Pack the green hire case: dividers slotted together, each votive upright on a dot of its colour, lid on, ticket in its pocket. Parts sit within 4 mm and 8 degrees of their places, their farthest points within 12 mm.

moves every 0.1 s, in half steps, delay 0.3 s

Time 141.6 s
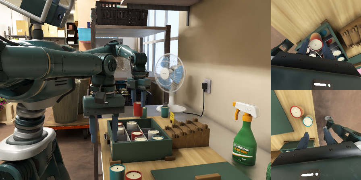C510 R477567406500600499404500473050e433508346 L505567510500600500575500434045e475497574

L526538455499504498500
L513538481
L505530496
L500516500
hold
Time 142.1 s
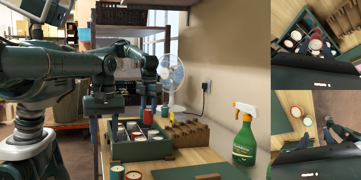C510 R477567406500600499404500473050e433508346 L514571493500600501572501430045e483500559

hold
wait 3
L500510500
L500522500
L501538502
L501546502
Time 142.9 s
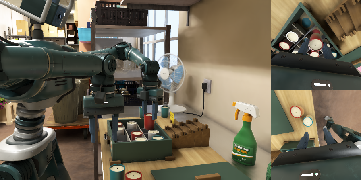C510 R477567406500600499404500473050e433508346 L515575492500600500571500430045e484502558

L500544500
L500536500
L500526500
L500520500498500501510
L500510500498500501505
